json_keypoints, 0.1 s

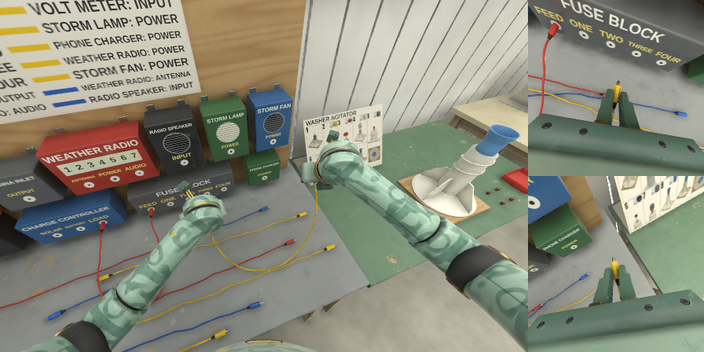R 535 -150 1015, 57 1 -82, 4 -100 1, 11. L 463 185 921, 52 27 -81, 45 -89 -1, 11. Base. Head 0 47. Camera 115 0 1477, 68 0 -74, 0 -100 0
{"right": {"points": [466.8, -152.0, 1113.5, 534.6, -134.6, 1014.8, 535.9, -166.0, 1015.2]}, "left": {"points": [401.6, 153.4, 1018.8, 470.5, 171.4, 921.0, 456.4, 199.5, 921.3]}, "base": [0.0, 0.0, 0.000], "head": [0.000, 0.826]}

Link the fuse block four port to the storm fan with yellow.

{"right": {"points": [504.6, -138.8, 1129.3, 570.7, -115.7, 1031.4, 574.7, -135.3, 1031.5]}, "left": {"points": [425.0, 139.6, 1002.4, 492.6, 158.6, 904.6, 484.7, 177.0, 904.8]}, "base": [0.0, -0.3, 0.000]}
